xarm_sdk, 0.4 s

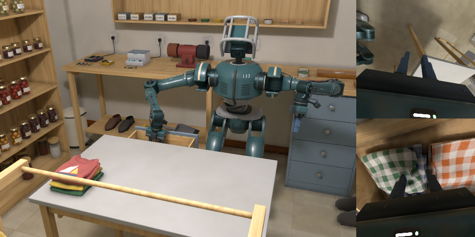R 415 -403 708, -2 -13 -99, -1 99 -13, 48. L 410 350 923, 26 -8 -96, 95 19 24, 29. Base. Camera 1990 285 1661, -86 -30 -41, -32 95 -2
right.set_servo_cartesian([414.9, -402.6, 707.8, -172.5, -1.0, -179.8])
right.set_gripper_position(369)
left.set_servo_cartesian([409.5, 350.0, 922.6, 165.7, 7.3, 99.4])
left.set_gripper_position(223)
base.move(0.0, 0.0, 0.0)

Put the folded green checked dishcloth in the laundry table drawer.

right.set_servo_cartesian([415.4, -402.1, 696.1, -172.5, -0.9, -179.8])
left.set_servo_cartesian([409.7, 350.0, 922.9, 165.7, 7.3, 99.4])
